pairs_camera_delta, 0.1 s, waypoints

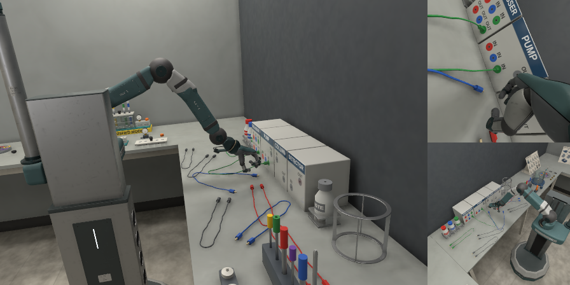R 182 127 1337, 37 93 5, 83 -35 43, 15, tips 18 26 106, 18 68 108, 6 44 74. Base. Camera 588, -8 -95 -30

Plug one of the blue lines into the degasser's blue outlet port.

position x=+5 y=-1 z=+19 rotation rx=-9.4 ry=-7.4 rz=-6.8 thumb thumb_x=+0 thumb_y=+0 thumb_z=+0 index index_x=+0 index_y=+0 index_z=+0 middle middle_x=+0 middle_y=+0 middle_z=+0 | base forward=+0 left=+0 turn_left=+0.0
